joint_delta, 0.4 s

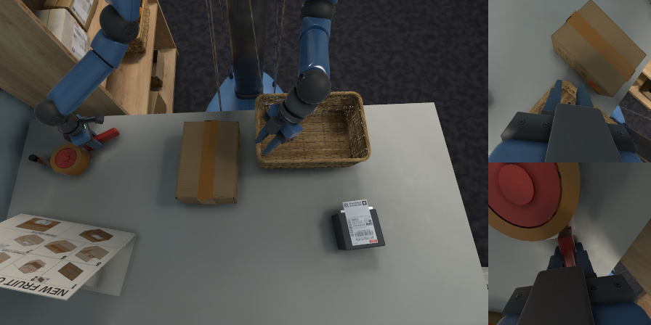R joints 46 26 54 0 -79 17, 421 -575 21, 0 0 -100, -89 -45 0, 26. L joints -12 6 105 24 -87 -43, 520 31 190, 29 -48 -83, -85 -52 1, 30. Torso joints 767. Base. Camera 789 -14 879, -30 -2 -95, 3 100 -3

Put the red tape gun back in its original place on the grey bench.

R498496509499500282474 L501499501500500499500 B500500500
